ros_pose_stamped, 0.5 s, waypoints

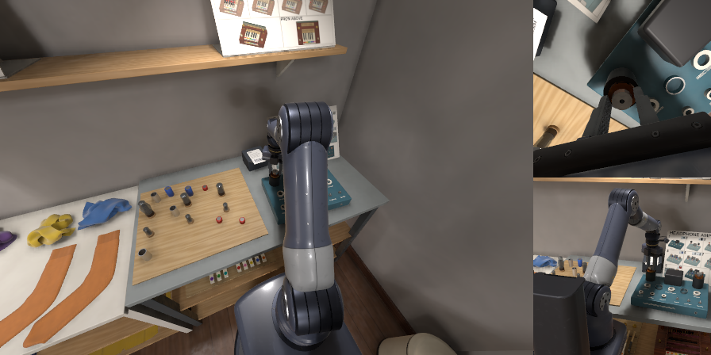R 565 -142 984, 0 0 -100, -60 -80 0, 35. Base. Camera 16 123 1567, 65 -26 -72, -37 -93 0
pose: {position: {x: 0.5655, y: -0.1416, z: 0.9845}, orientation: {x: 0.949, y: -0.314, z: 0.002, w: 0.002}}
gripper: {position: 0.0350}
base: {forward: 0.0000, left: 0.0000, turn_left: 0.000}

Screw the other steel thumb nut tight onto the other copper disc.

pose: {position: {x: 0.5658, y: -0.1419, z: 0.9842}, orientation: {x: 0.975, y: 0.223, z: 0.001, w: 0.000}}
